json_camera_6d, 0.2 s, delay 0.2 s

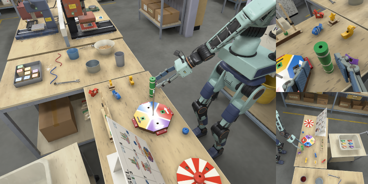R 122 -61 972, -76 47 45, 2 -67 74, 64. Base. Camera 743, -3 -73 -68
{"arm": {"position": [0.122, -0.061, 0.972], "rotation": [-0.652, -0.568, -0.503, 0.017, -0.674, 0.739], "gripper": 0.064}, "base": [0.000, 0.000, 0.000]}

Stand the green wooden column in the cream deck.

{"arm": {"position": [0.120, -0.059, 0.978], "rotation": [-0.665, -0.556, -0.498, 0.005, -0.671, 0.742], "gripper": 0.064}, "base": [0.000, 0.000, 0.000]}
